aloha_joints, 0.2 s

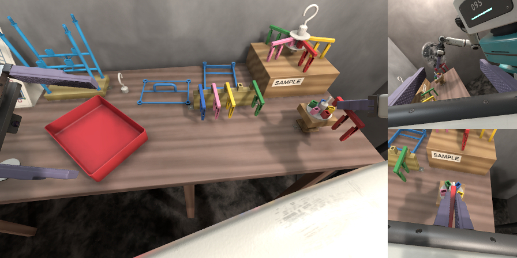R joints -25 31 63 130 -123 89 -5, 334 -551 168, 67 -16 -72, -23 -97 0, 11. L joints 35 38 -20 102 -45 89 -83, 351 83 325, -40 -92 -7, -83 39 -40, 128. Torso joints 372. Base. Head -20 53. Camera 140 -25 532, 57 -20 -80, -34 -94 0
[0.614, 0.657, -0.341, 1.784, -0.786, 1.556, -1.456, 1.00, -0.435, 0.542, 1.106, 2.275, -2.144, 1.550, -0.084, 0.08, 0.372, 0.000, 0.000, 0.000, -0.343, 0.926]

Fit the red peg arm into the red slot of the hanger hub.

[0.613, 0.657, -0.341, 1.784, -0.785, 1.556, -1.457, 1.00, -0.449, 0.487, 1.066, 2.263, -2.188, 1.490, -0.118, 0.00, 0.372, 0.000, 0.000, 0.000, -0.343, 0.926]
